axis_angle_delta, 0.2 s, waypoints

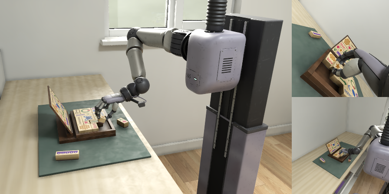R 405 -191 76, 44 -5 -90, 89 -7 44, 21, tips 13 23 105, 20 57 105, 5 56 106, -9 35 49. Base. Camera 702 812 580, -41 -84 -37, -90 43 3

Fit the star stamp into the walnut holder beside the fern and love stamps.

position: 0.0 0.0 -1.2; rotation: 0.66 0.35 -0.66 1.1; gripper: 0.7; thumb: 0.0 0.8 -0.2; index: 0.0 -0.2 0.0; middle: 0.0 -0.4 -0.1; ring: 0.0 0.0 0.1
base: 0.0 0.0 0.0
